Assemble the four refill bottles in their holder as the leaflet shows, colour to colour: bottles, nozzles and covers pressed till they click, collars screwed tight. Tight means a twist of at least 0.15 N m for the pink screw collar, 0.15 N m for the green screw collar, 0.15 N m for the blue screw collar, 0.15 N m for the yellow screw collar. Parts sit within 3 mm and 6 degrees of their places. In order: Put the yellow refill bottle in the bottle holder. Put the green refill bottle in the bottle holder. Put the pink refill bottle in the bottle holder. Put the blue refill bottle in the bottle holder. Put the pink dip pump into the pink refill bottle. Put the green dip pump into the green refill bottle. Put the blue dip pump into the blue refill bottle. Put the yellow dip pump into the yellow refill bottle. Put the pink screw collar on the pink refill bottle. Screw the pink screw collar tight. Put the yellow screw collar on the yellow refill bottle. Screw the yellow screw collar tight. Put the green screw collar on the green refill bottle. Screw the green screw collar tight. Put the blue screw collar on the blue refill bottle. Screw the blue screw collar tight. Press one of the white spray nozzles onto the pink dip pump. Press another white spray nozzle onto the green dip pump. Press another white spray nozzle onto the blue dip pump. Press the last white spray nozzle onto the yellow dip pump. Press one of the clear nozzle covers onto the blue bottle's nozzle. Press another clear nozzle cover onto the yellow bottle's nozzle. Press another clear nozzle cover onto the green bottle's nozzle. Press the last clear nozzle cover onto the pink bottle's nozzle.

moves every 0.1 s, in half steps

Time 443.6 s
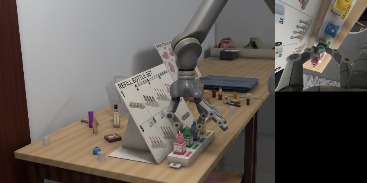C513 R536612572500600500599500487024t500476676i530625657m500523678r470625657e596473606

R501500502498540501500t500517493i500493506m500471488r500493506
R501498502500568500500t500517493i500492507m500470487r500492506e514498473
R500500500502594499500t500518493i500492506r500492506
R500500500500608500500i500492506r500492506
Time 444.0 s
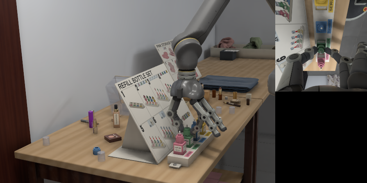C513 R536612572500600500580500441021t500477675i530616664m500521678r470615664e599472601

R500498500500610500500i500492506r500492505
R500498500500610500500i500492505r500492505e518502462
R500500500500610500500r500492505
R500498500500608500500i500497502r500492505
